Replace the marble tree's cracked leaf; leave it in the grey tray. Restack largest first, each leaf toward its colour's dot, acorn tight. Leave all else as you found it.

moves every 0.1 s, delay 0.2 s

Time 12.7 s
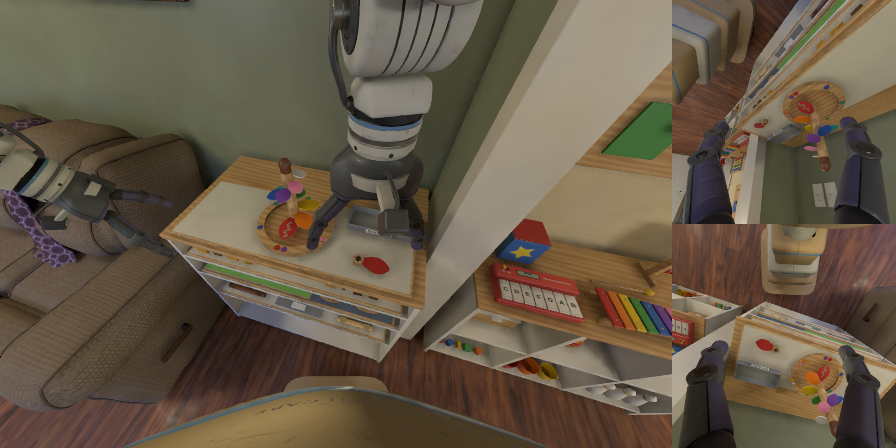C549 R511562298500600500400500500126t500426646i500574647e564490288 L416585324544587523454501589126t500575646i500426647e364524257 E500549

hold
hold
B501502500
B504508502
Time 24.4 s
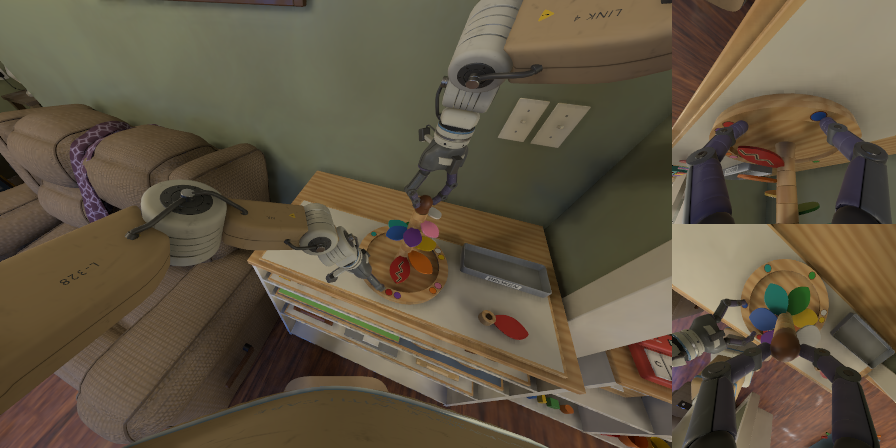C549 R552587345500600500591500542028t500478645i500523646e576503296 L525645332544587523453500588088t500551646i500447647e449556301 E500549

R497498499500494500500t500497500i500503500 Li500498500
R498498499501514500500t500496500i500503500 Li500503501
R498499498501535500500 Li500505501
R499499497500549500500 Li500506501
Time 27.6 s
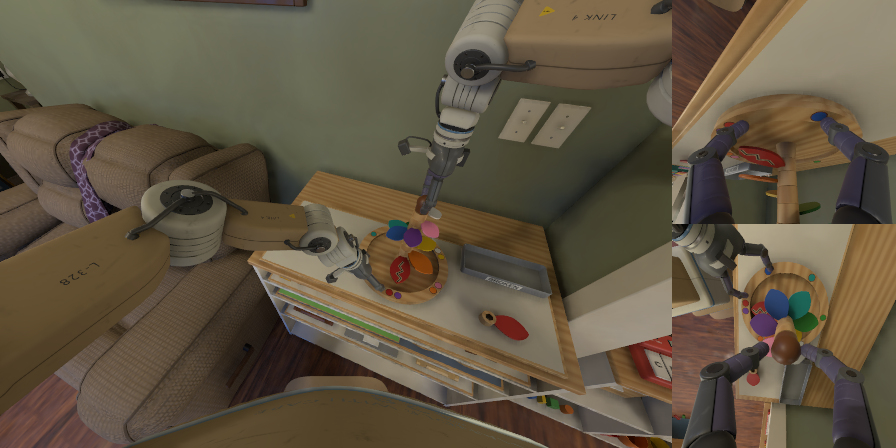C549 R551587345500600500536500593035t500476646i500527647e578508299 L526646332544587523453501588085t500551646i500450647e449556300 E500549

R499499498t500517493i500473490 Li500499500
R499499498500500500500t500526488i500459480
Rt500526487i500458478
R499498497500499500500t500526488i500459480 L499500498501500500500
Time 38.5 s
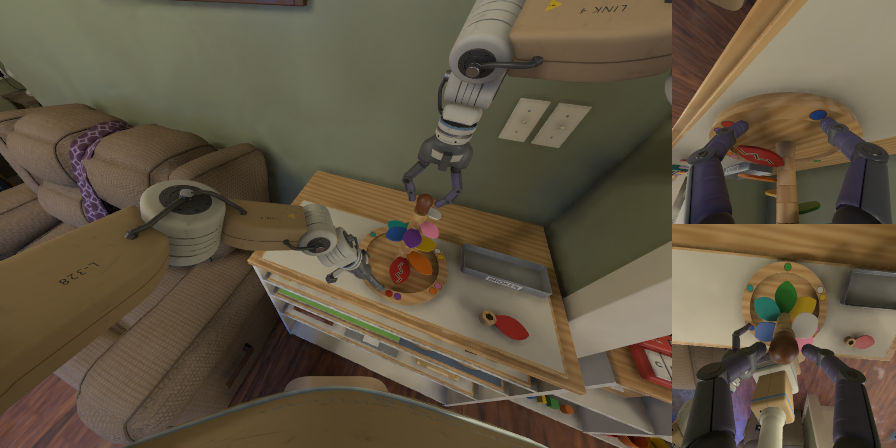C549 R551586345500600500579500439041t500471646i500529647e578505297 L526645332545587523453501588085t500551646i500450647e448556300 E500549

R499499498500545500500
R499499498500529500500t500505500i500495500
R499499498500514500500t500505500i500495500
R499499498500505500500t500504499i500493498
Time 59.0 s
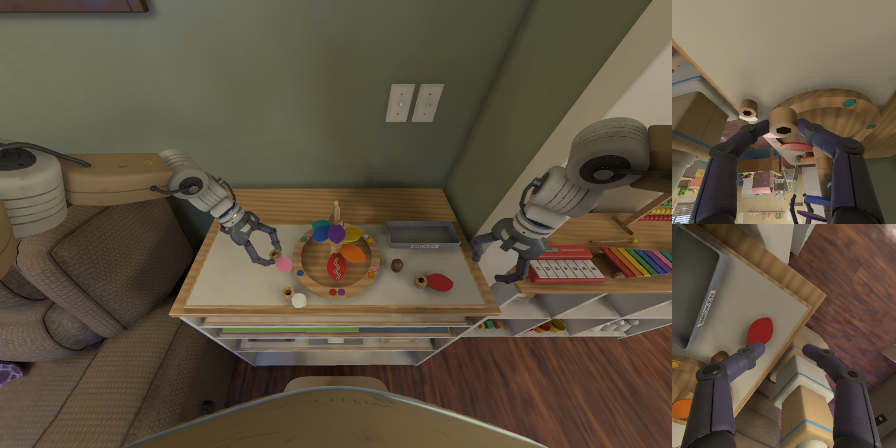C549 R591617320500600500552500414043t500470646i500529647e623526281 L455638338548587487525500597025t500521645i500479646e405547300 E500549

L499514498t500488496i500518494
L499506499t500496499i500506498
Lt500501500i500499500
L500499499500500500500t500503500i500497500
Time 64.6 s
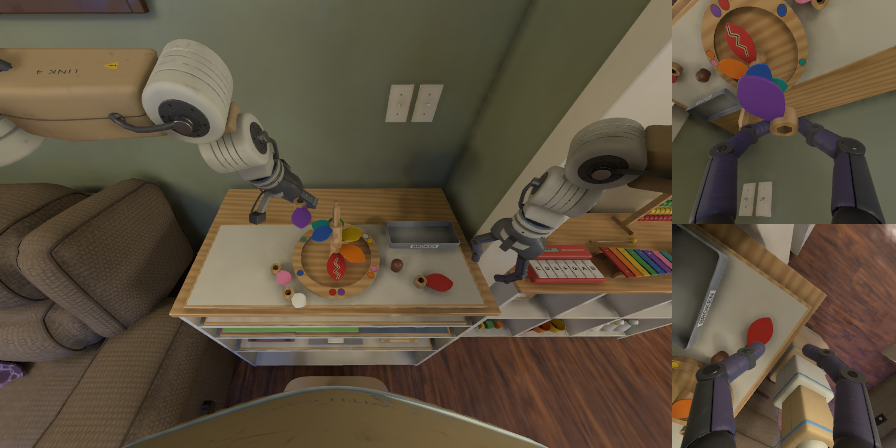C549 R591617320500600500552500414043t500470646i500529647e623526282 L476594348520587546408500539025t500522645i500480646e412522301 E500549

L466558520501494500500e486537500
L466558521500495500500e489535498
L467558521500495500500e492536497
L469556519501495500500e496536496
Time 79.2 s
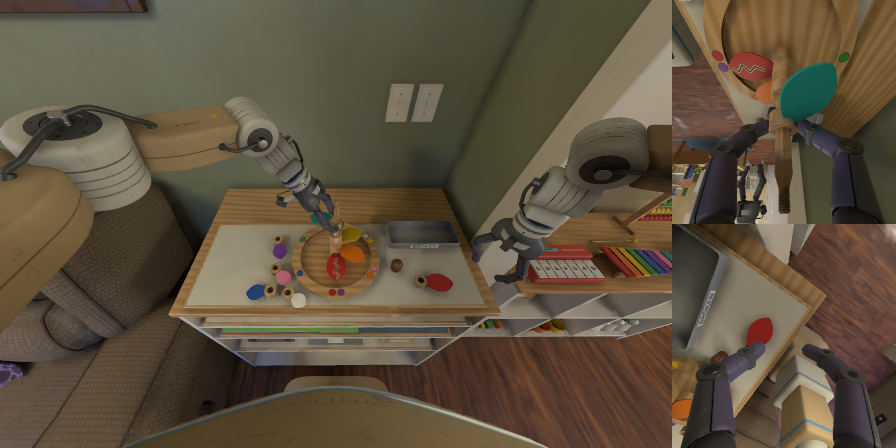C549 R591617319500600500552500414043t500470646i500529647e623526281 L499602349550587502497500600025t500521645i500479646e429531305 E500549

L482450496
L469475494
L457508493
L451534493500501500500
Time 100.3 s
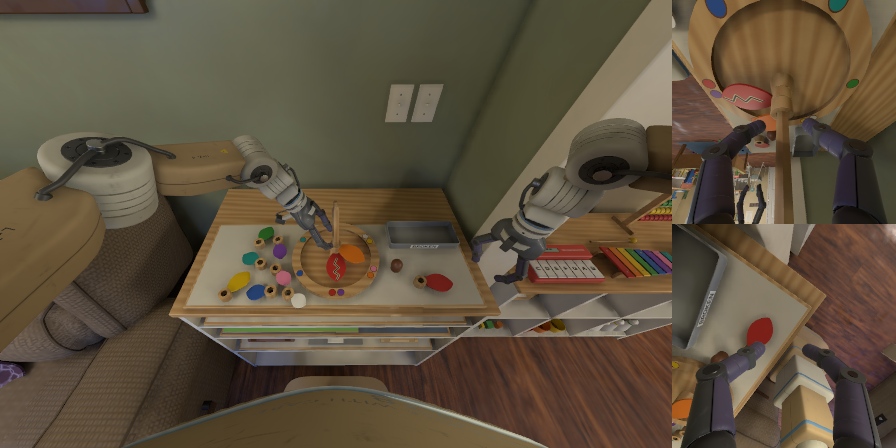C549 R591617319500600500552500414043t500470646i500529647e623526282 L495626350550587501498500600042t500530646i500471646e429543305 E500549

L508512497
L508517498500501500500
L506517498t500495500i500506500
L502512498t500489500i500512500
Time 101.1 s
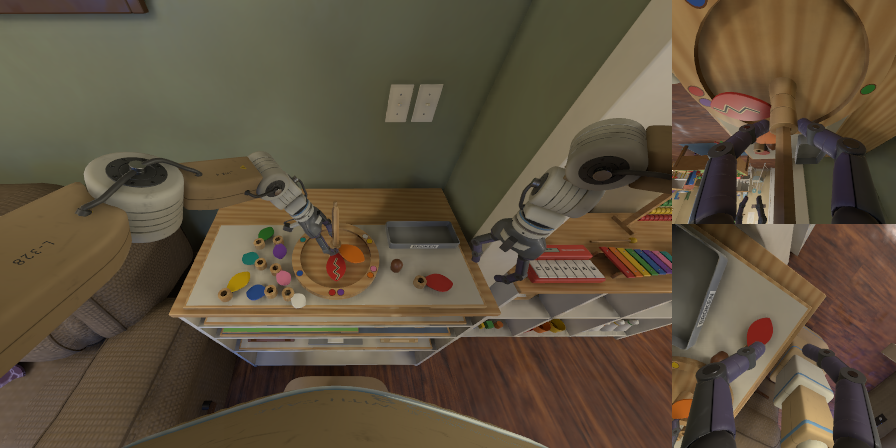C549 R591617319500600500552500414043t500470646i500529647e623526282 L499634350550587500499500600028t500522646i500478647e436549304 E500549

L499499498t500485494i500523491
L499498498
L498492498t500485495i500523491
L498482498
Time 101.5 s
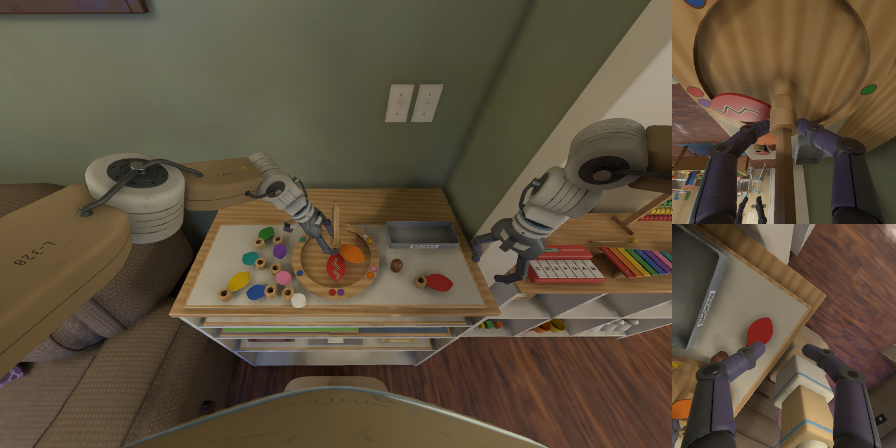C549 R591617320500600500552500414043t500470646i500529647e623526282 L499634349550587500499500600025t500521645i500479646e436549304 E500549

L498465498
L498449498
L499436498
L499430498
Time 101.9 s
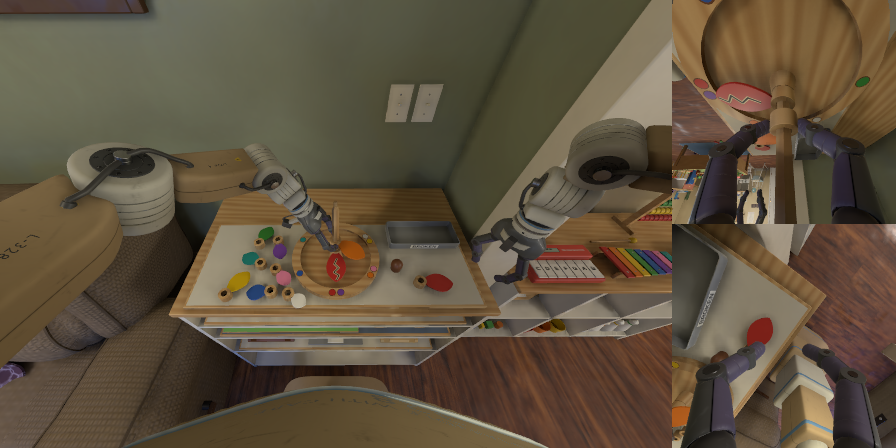C549 R591617319500600500552500414043t500470646i500529647e623526281 L499624349550587501499500600025t500521645i500479646e431540305 E500549

L498427498
L497428498
L489436497e497460491
L477446495
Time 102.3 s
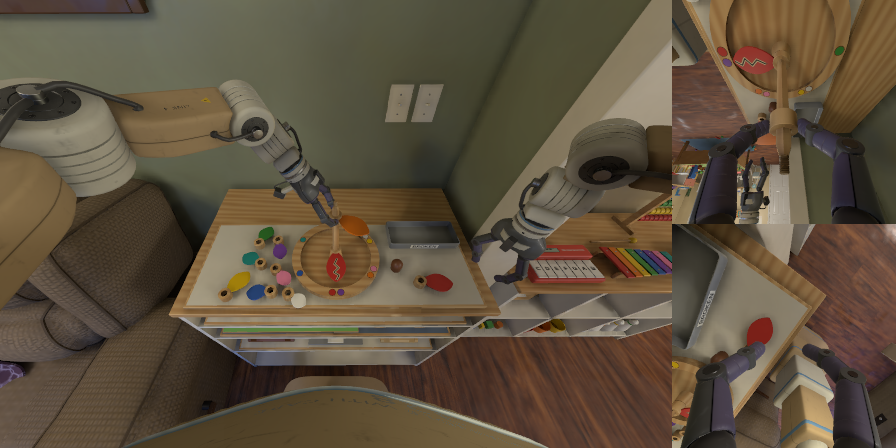C549 R591617320500600500552500414043t500470646i500529647e623526282 L499596349550587501499499600025t500521645i500479646e429522304 E500549

L460463491
L446476488
L438486487
L434492487499501500500
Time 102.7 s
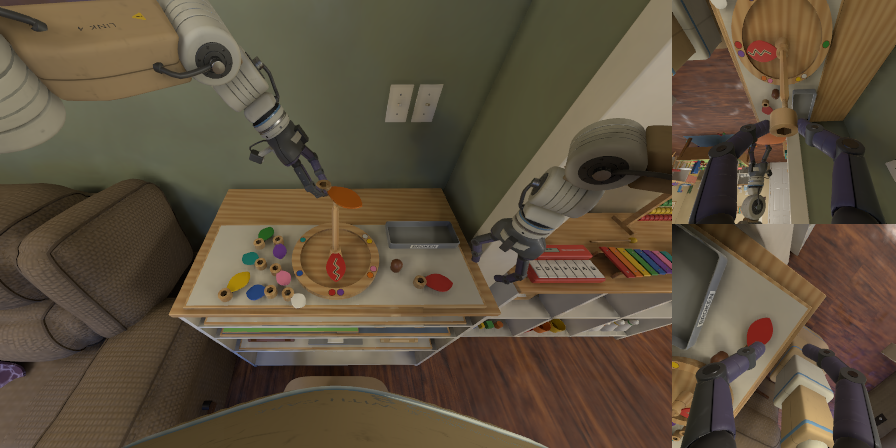C549 R591617320500600500552500414043t500470646i500529647e622526282 L487576348550587501499499600025t500521645i500479646e415511299 E500549

L435500487
L436507487
L437514487
L443516488
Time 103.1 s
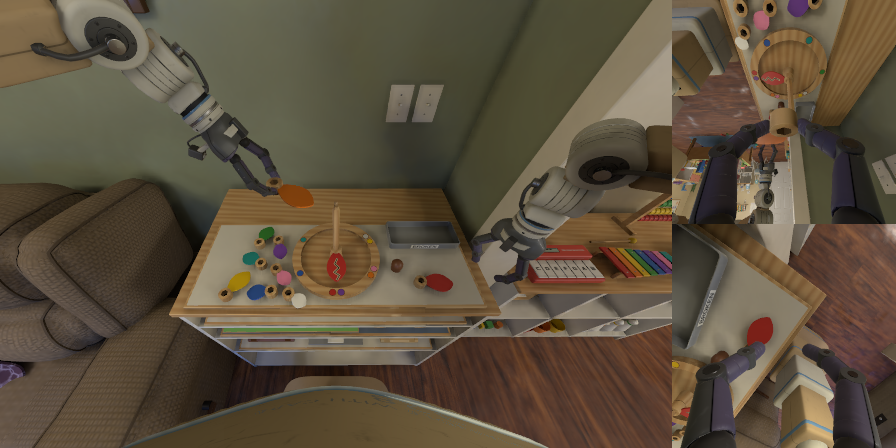C549 R591617320500600500552500414043t500470646i500529647e623526282 L457575342550587501499500600025t500521645i500479646e395511291 E500549

L454515490
L469510492
L485504495
hold
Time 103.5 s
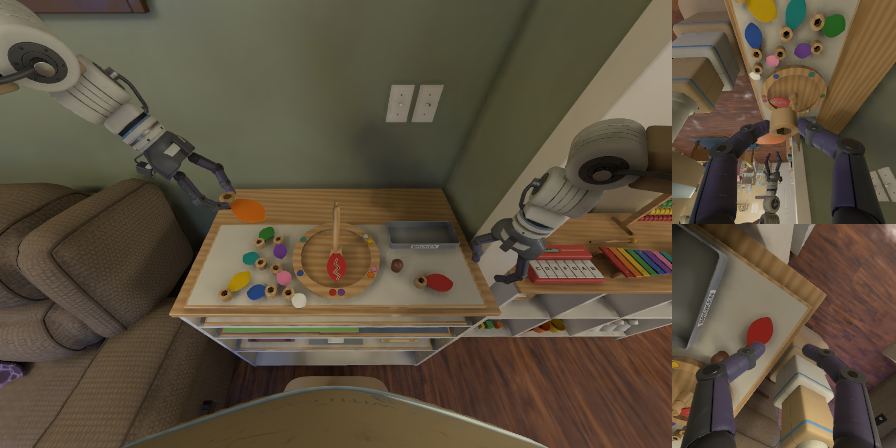C549 R591617320500600500552500414043t500470646i500529647e623526282 L439581339550586500499500600025t500521645i500479646e385514284 E500549

hold
hold
L500499499
hold
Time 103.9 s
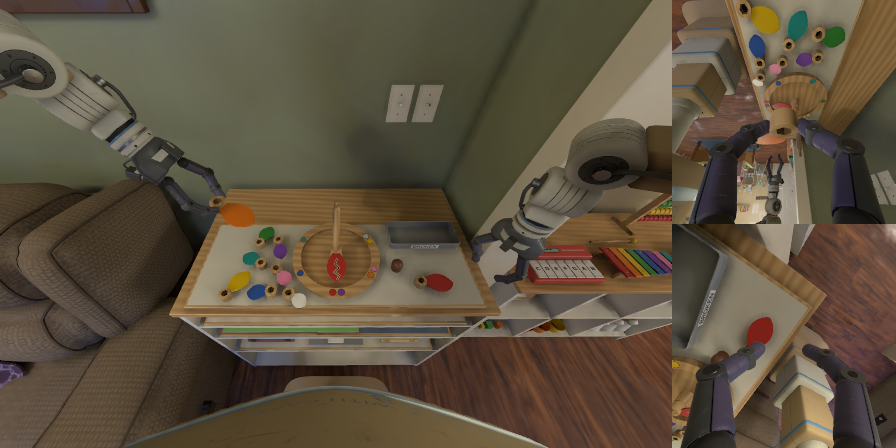C549 R591617320500600500552500414043t500470646i500529647e623526282 L436581338550587500500500600025t500521645i500479646e384514284 E500549

R494499500500503501500
R484501503499508503500
R469503507498516505500
R452504510497525508500
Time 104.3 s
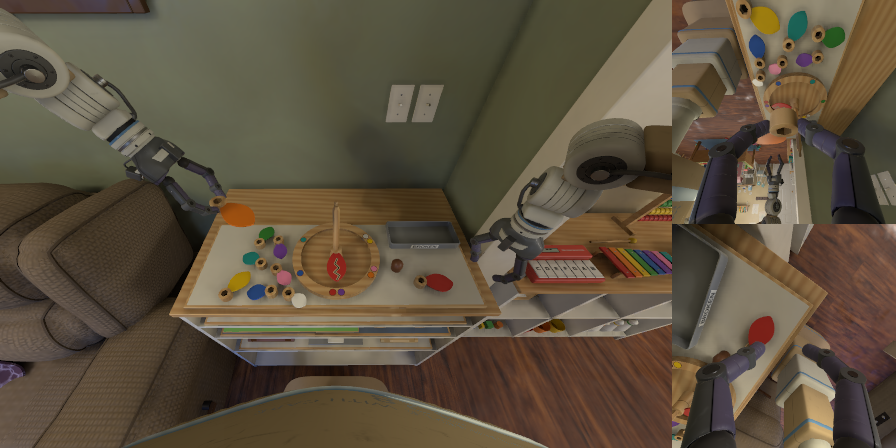C549 R588618320498600500547501412043t500470646i500529647e622526283 L436581338550587500500500600025t500521645i500479646e384514284 E500549

R442505512497531510500
R438506513498533511500
R437507513500534512500
R436507513501535512500
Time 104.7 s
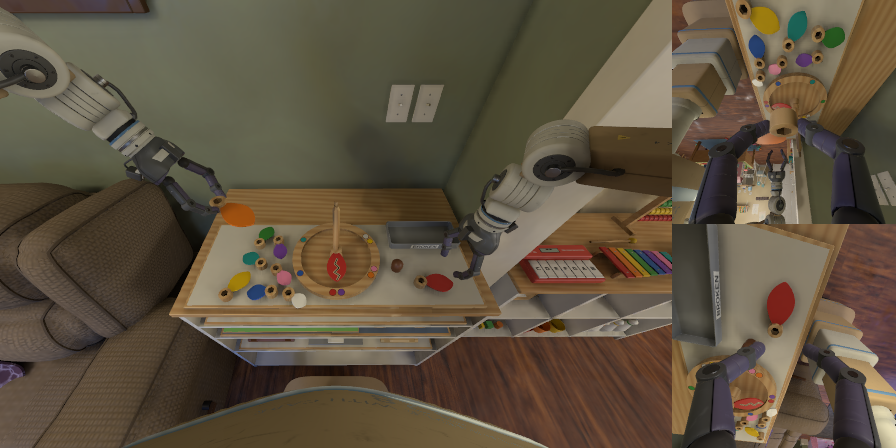C549 R565620326485599499507500400043t500470646i500529647e613531292 L436582338550587500500500600025t500521645i500479646e384514284 E500549

R437507513503535512500
R437507513505534512500
R435507513506535511500e466521515
R436506513507535510500e456518516
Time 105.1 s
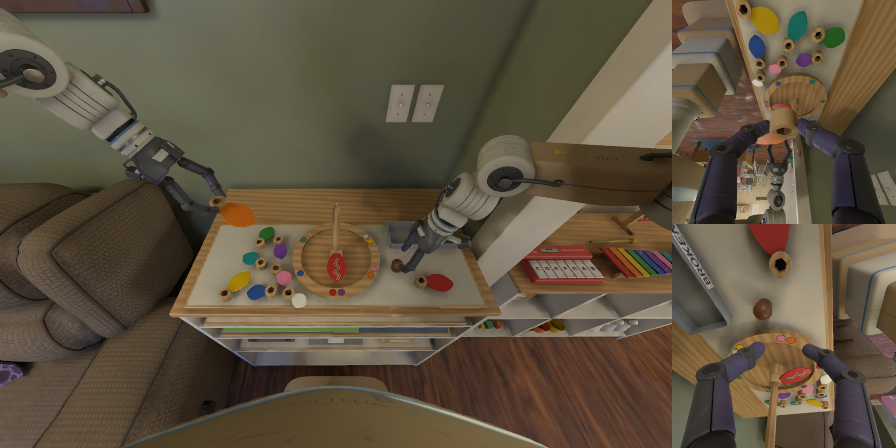C549 R537624332471595514457500409043t500470646i500529647e603541298 L436581338550587500500500600025t500521645i500479646e384514284 E500549

R437507514508533509500 Le503497501
R444508515508529507500
R455508517507522505500
R471509517505512503500
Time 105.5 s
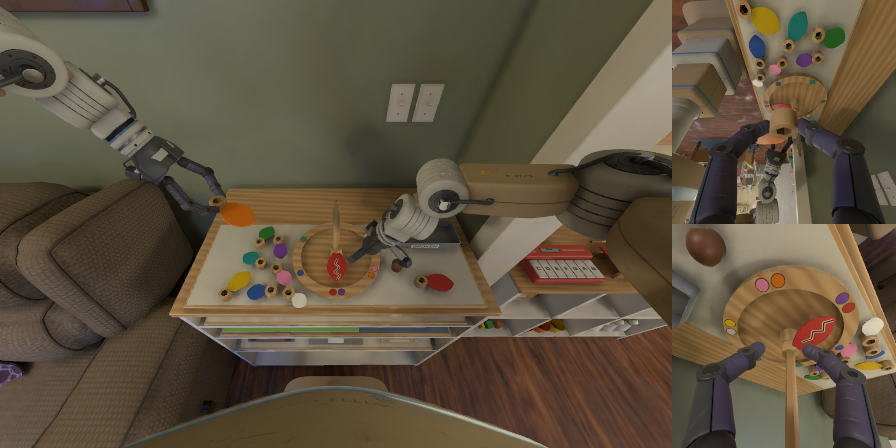C549 R511627339472589536421500439043t500470646i500529647e582548304 L436581338550587500500500600025t500521645i500479646e385513283 E500549

R485507514503505501500
R495504509502502500500
R500501504
Lt500485494i500522492
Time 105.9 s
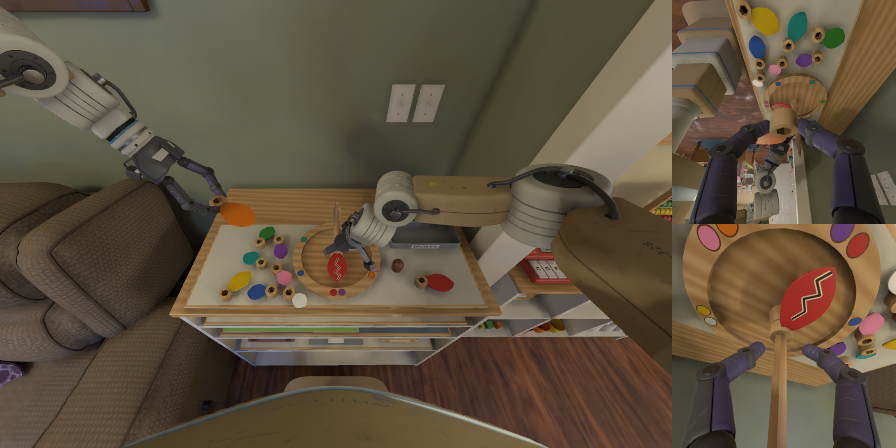C549 R502631345474587543414500449043t500470646i500529647e571552304 L437581338550587500500500600025t500521645i500479646e385513283 E500549

hold
hold
hold
hold
R503499499
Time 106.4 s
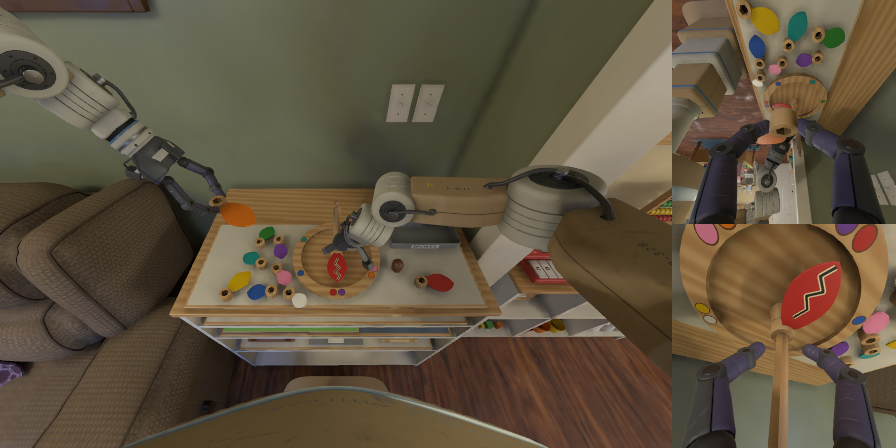C549 R502631346474587543414500448043t500470646i500529647e571552304 L437581338550587500500500600025t500521645i500479646e385513283 E500549

R504499499
hold
hold
hold
R499504502500499500500
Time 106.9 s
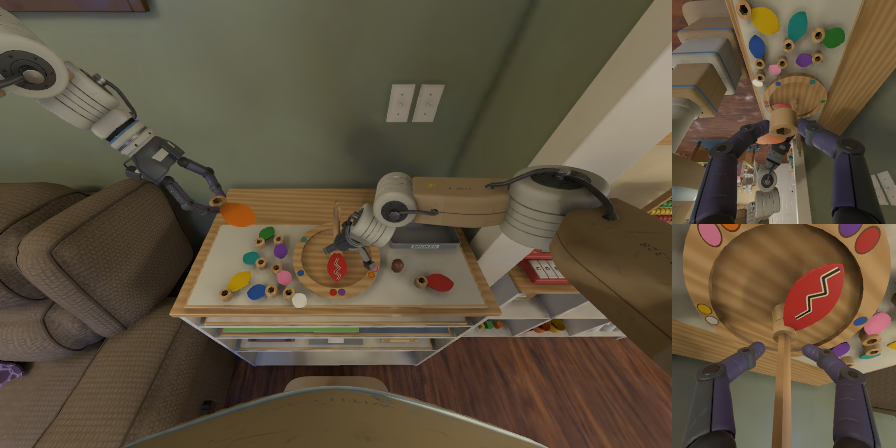C549 R503631346474587543414500448043t500470646i500529647e572552304 L437581338550587500500500600025t500521645i500479646e385513283 E500549

R496511506
R496516506500499500500
R498517504500499501500t500507500i500494500
R500512501t500513500i500488500
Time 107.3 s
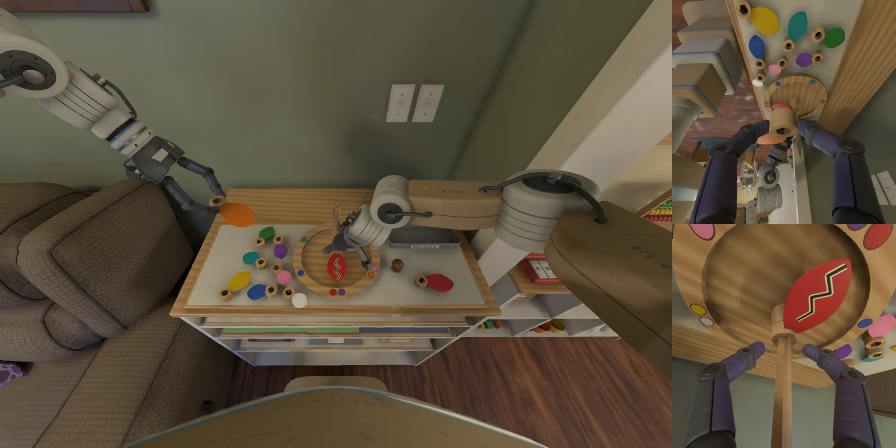C549 R502636348474587542415500447043t500470646i500529647e569555303 L437581338550587500500500600025t500521645i500479646e385513283 E500549

R501506499t500512500i500488500
Rt500505498i500493498
Rt500509496i500485494
Rt500515493i500477490
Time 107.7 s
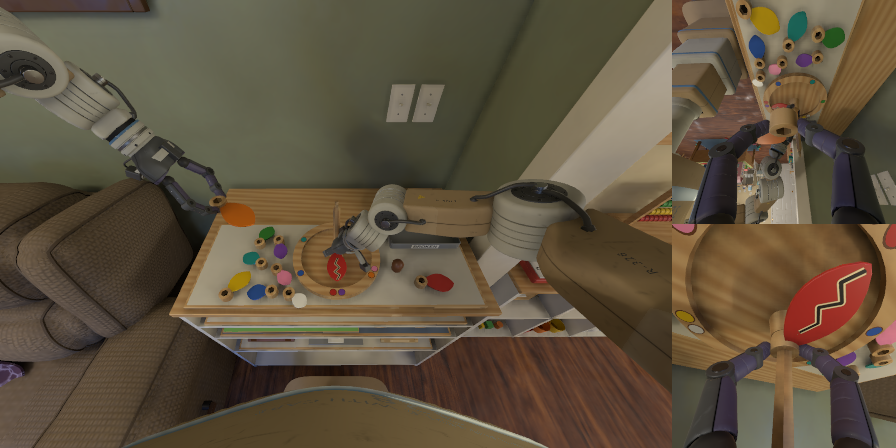C549 R501639349473587542415500447027t500479647i500522648e569557303 L437581338550587500500500600025t500521645i500479646e385513283 E500549

Rt500516493i500477490
R501498499t500517494i500476491
R501492499
R501482498
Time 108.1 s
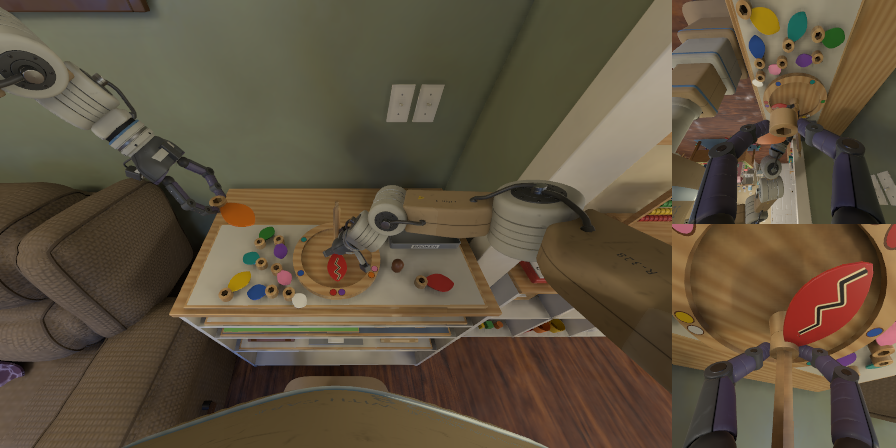C549 R501640349473587542415499447025t500479646i500521646e569557302 L437581338550587500500500600025t500521645i500479646e385513283 E500549

R501464498
R501448499
R501436499e502460506
R501430498
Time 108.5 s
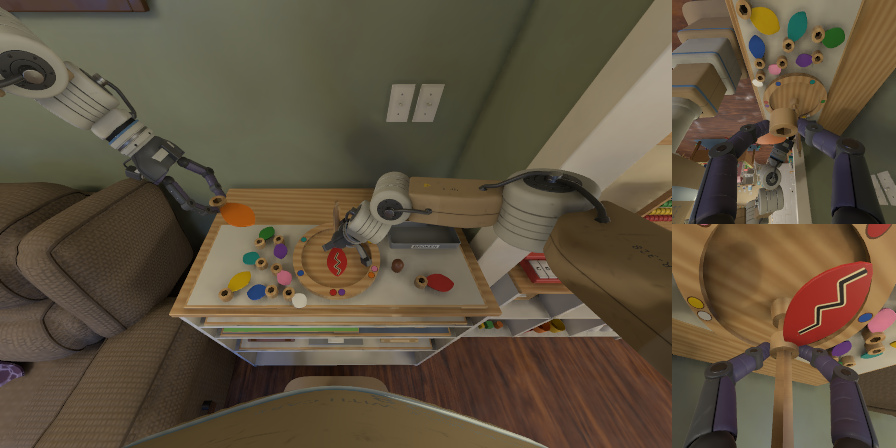C549 R501626349473586542415499447025t500479646i500521646e571550304 L437581338550587500500500600025t500521645i500479646e385513283 E500549

R501427498
R502428499
R504432502500501499500e496448494
R507439508500503499500e494445490
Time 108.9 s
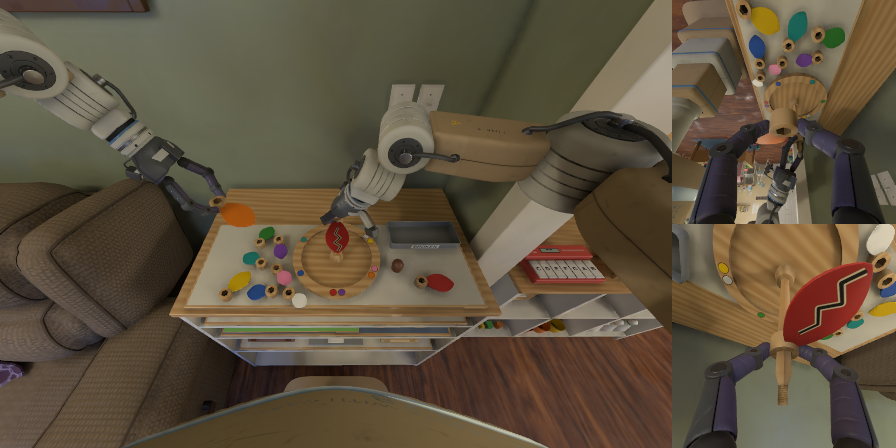C549 R501597349473586542415499447025t500479646i500521646e571532305 L437581338550587500500500600025t500521645i500479646e385513283 E500549

R515457521500509500500e494462491
R525478532500515500500
R537501534500520500500
R544517527500521500500
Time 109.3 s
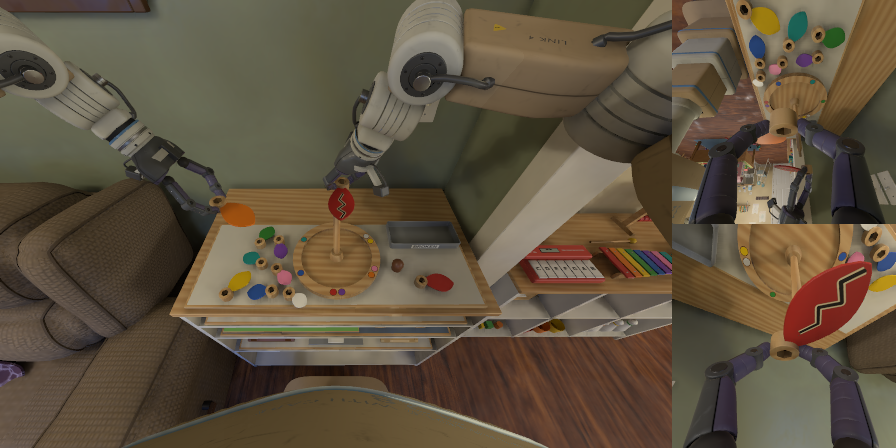C549 R507579358479587545409500458025t500479646i500521646e570516302 L437581338550587500500500600025t500521645i500479646e385513284 E500549

R551528517500522500500
R553534508501522500500
R554536504501522500500
R553536503500522500500
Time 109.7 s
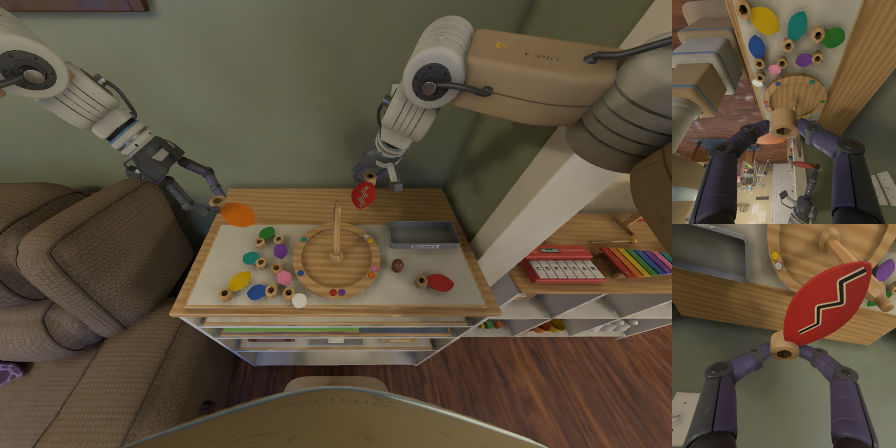C549 R528590366494587550401500489025t500479646i500521646e577522303 L437581338550587500500500600025t500521645i500479646e385513283 E500549

R553537504500522500500
R554537505500522500500
R554536505500522500500e511522500
R554537504500522499500e507522500
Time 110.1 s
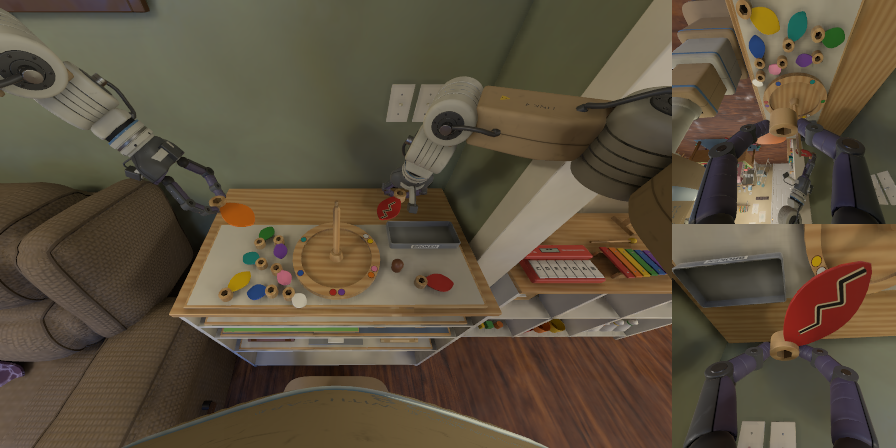C549 R551606369510587549402499521025t500479646i500521646e585532304 L436581338550587500500500600025t500521645i500479646e385513283 E500549

R554537504501522499500e503523499
R553536505501522500500
R550535505500521500500
R545535504500519500500
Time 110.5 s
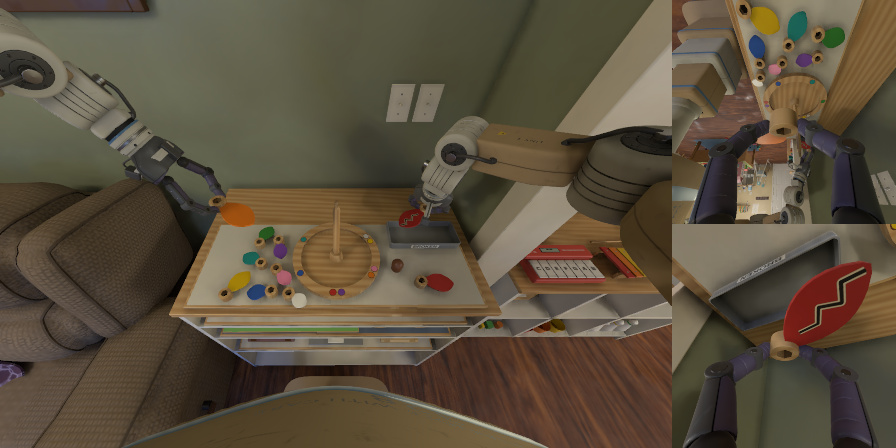C549 R574623372525587543414500551025t500479646i500521646e588542303 L436581338550587500500500600025t500521645i500479646e384513283 E500549

R532530502501513500500
R519523500501507500500
R508514499501503500500
R501506498
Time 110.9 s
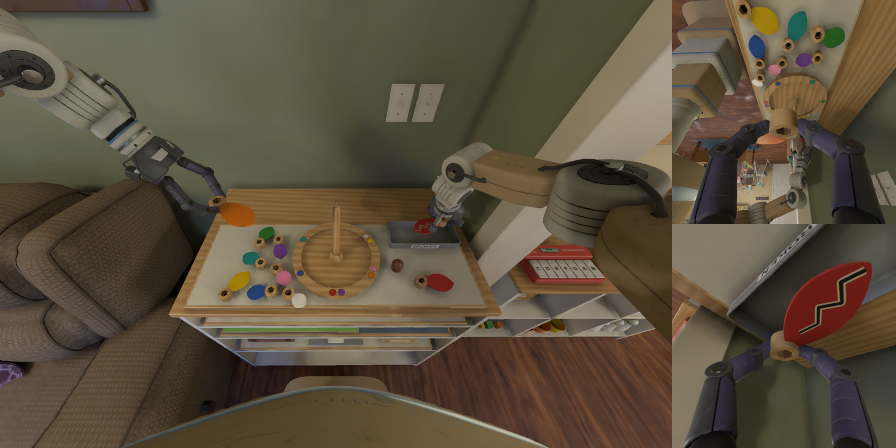C549 R589636373534587537427500568025t500479646i500521646e585551302 L436581338550587500500500600025t500521645i500479646e384513283 E500549

hold
hold
hold
hold
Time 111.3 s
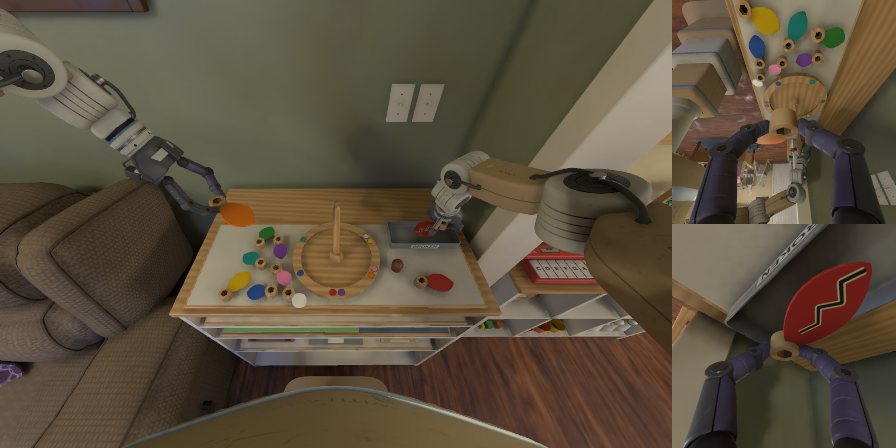C549 R589638373534586537427500568025t500479646i500521646e584553302 L436581338550587500500500600025t500521645i500479646e384513283 E500549

hold
hold
R500498496
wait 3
R501504498
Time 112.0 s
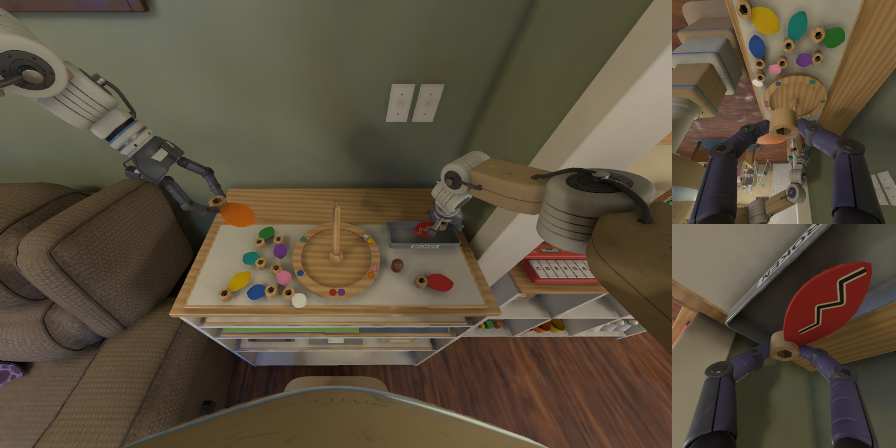C549 R589638373534586537427500568025t500479646i500521646e585552302 L436581338550587500500500600025t500521645i500479646e384513283 E500549

R502509497500501501500
R502516497
R502520497
R502517497
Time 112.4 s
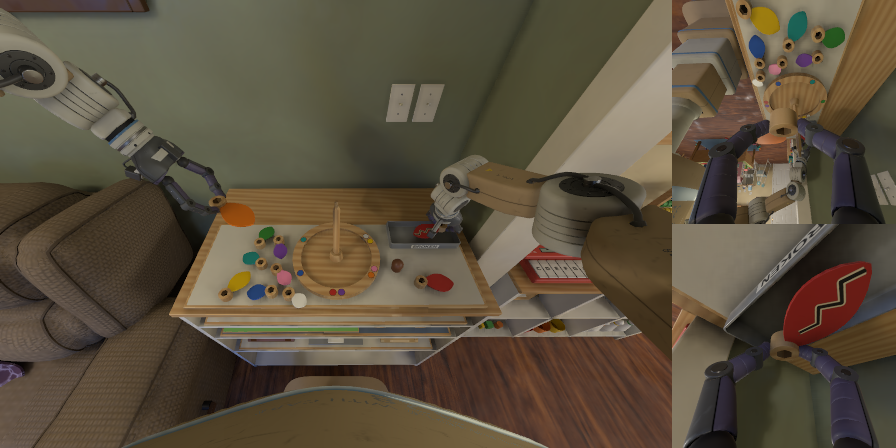C549 R589642373534587536428499569025t500479646i500521646e583555302 L436581338550587500500500600025t500521645i500479646e384513283 E500549

R501511498t500512496i500481493
R500504498t500504499i500493498
R500501497t500499500i500501500
Rt500497500i500503500
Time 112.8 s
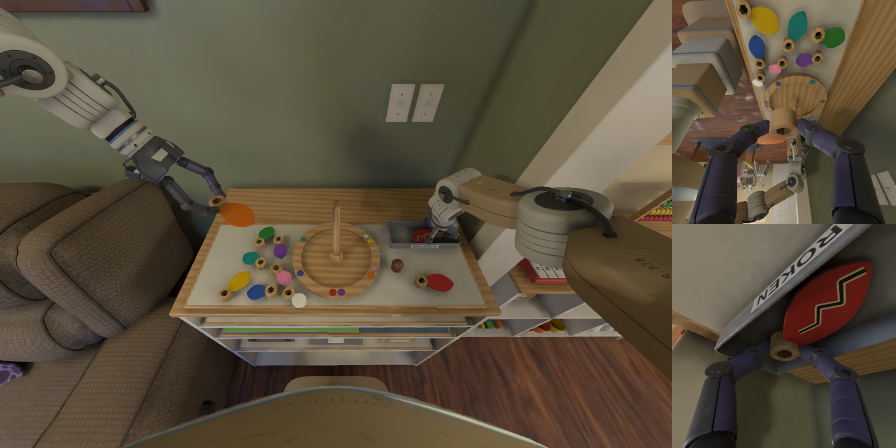C549 R589648373534587536428499569026t500479646i500521647e579560301 L436581338550587500500500600025t500521645i500479646e384513283 E500549

Rt500495500i500505500
R501498497t500494500i500506500
Rt500496500i500504500
hold
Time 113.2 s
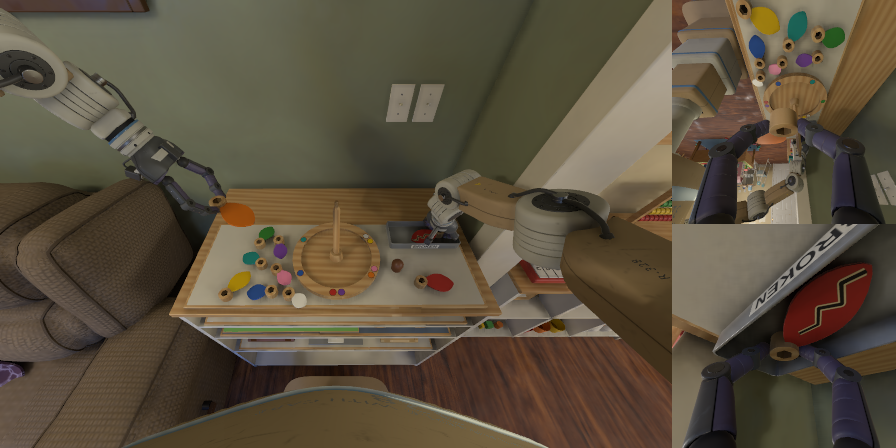C549 R589649373534587536428499569036t500474646i500526647e579560301 L436581338550587500500500600025t500521645i500479646e384513283 E500549

hold
hold
Ri500499500
hold
R501497496
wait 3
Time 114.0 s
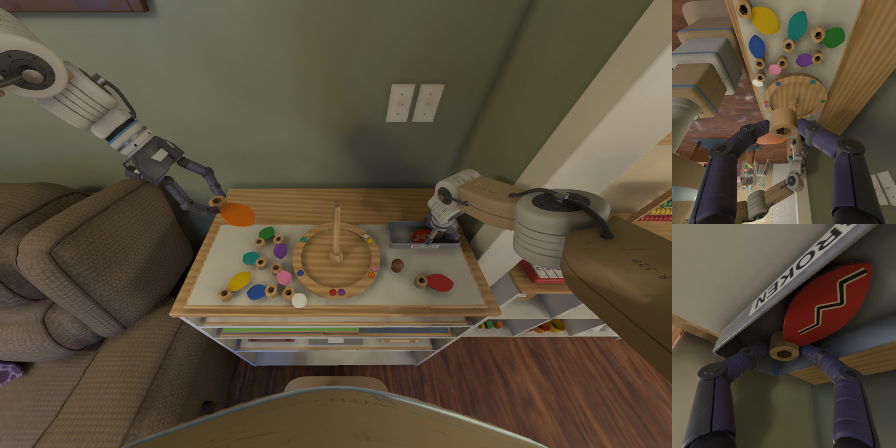C549 R589648373534587537428499569039t500472646i500527647e580560301 L436581338550587500500500600025t500521645i500479646e384513283 E500549

R501491497
R501482497500499500500t500498500i500502500
R499476494500493500500
R498475490500486500500i500502500
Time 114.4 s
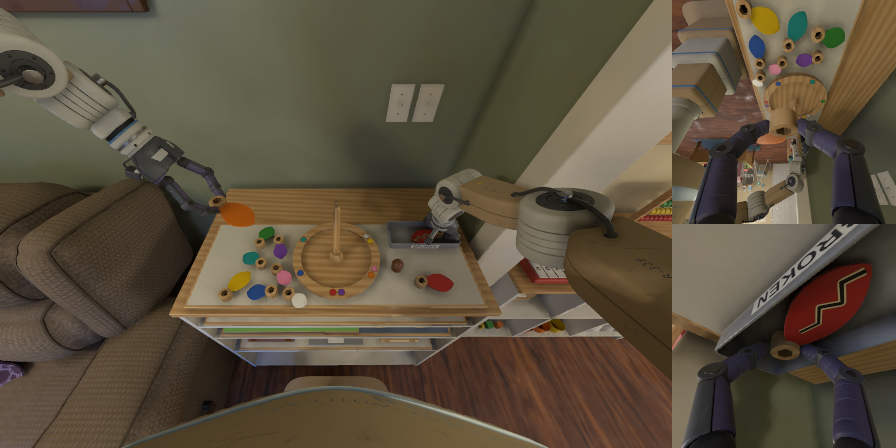C549 R589645373534587537427499569039t500471646i500527647e582557301 L436581338550587500500500600025t500521645i500479646e384513283 E500549

R497482484499475500500
R495491479499466500500
R493497476500461501500
R493499476500460501500e541488478
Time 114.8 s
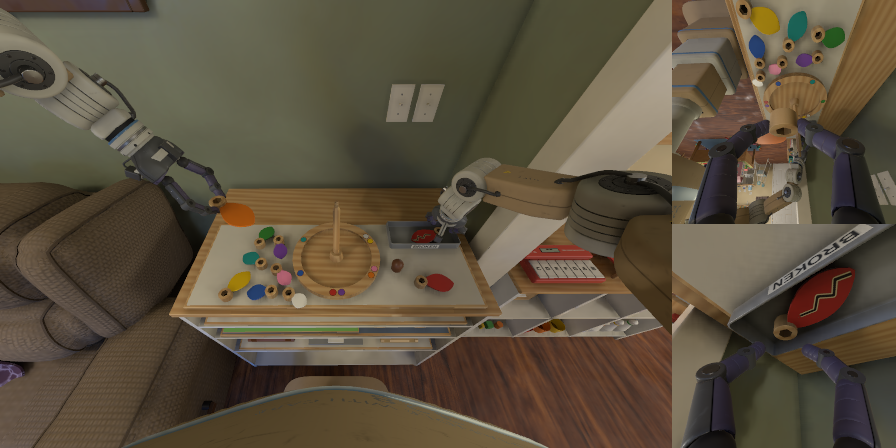C549 R588638369523587544412500547043t500470646i500529647e602549297 L436581338550587500500500600025t500521645i500479646e384513283 E500549

R493499477500460500500
R492498478500458500500
R492498478500458501500
R492498479500459501500
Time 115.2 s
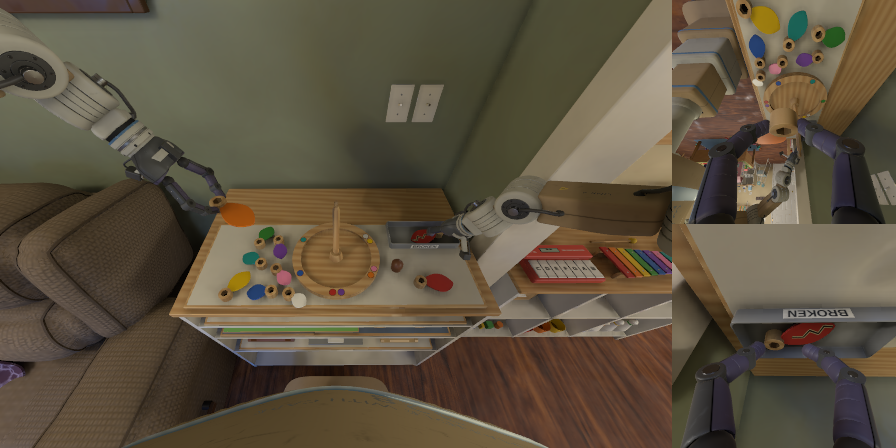C549 R583638359496587549400500492043t500470646i500529647e617545288 L436581338550587500500500600025t500521645i500479646e384513284 E500549

R492498479500459501500
R492498479500459500500
R492498479500459500500
R491498480500460500500
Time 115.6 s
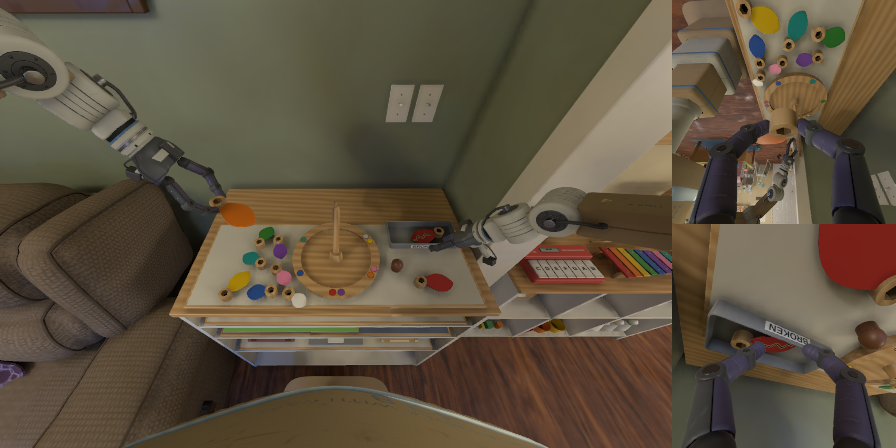C549 R579638351468587538423499436043t500470646i500529647e623543283 L436581338550587500500500600025t500521645i500479646e384513284 E500549

R491498480500461500500e488500511
R491498481500461500500e483503515
R490498480500460501500e478504519
R490498480500460500500e472501522
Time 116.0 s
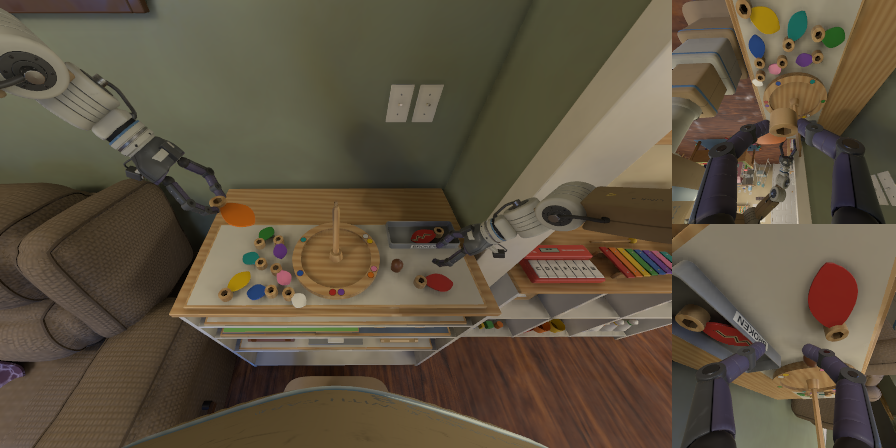C549 R575638342453587514471500404043t500470646i500529647e619543287 L436581338550587500500500600025t500521645i500479646e384513284 E500549

R490499480500460500500e466501524
R489500481500463500500e464503522
R489503484500472500500e469507517
R491507487500481500500e476509512
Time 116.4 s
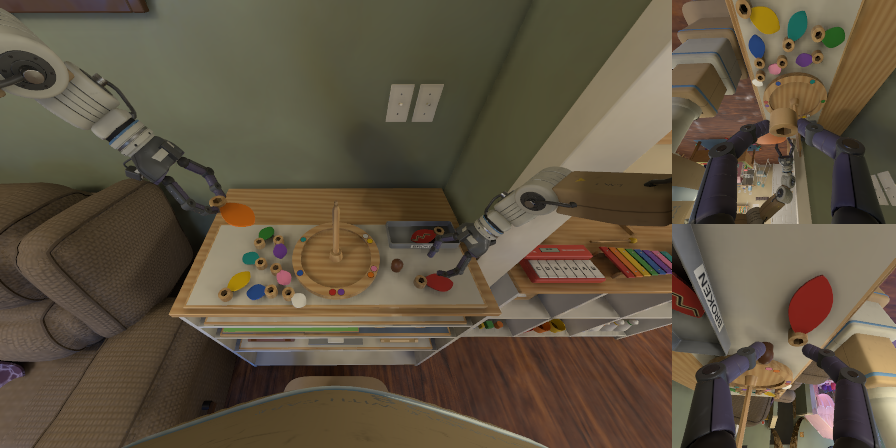C549 R571638333452587486528500404043t500470646i500529647e608543295 L436581338550587500500500600025t500521645i500479646e384513283 E500549

R495506492500490500500
R498503496
hold
R500500498
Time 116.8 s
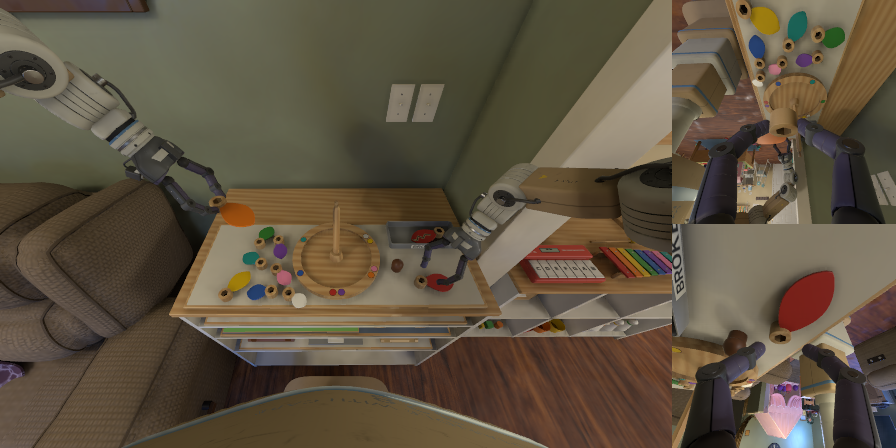C549 R568640329457586475551500414043t500470646i500529647e602545298 L436581338550587500500500600025t500521645i500479646e384513283 E500549

hold
hold
hold
hold
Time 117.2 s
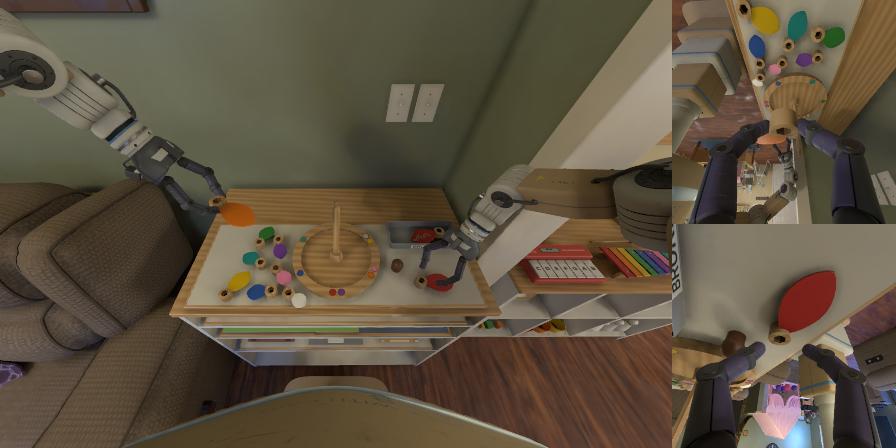C549 R568641329457587475551500414043t500470646i500529647e602545298 L436581338550587500500500600025t500521645i500479646e384513283 E500549

R500498499
R500499500
hold
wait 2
R493506496500501500500
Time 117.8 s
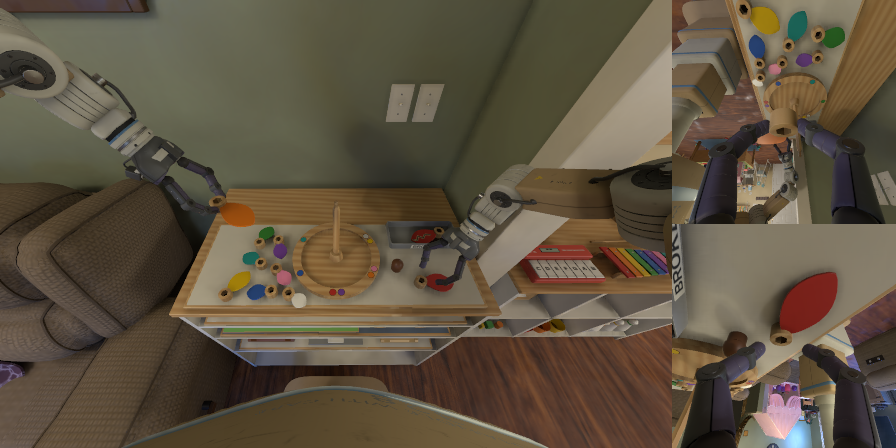C549 R568641329457587475551500414043t500470646i500529647e601545298 L436581338550587500500500600025t500521645i500479646e384513283 E500549

R487513494
R487517494
R490517496t500506500i500494500
R495513497t500512500i500488500
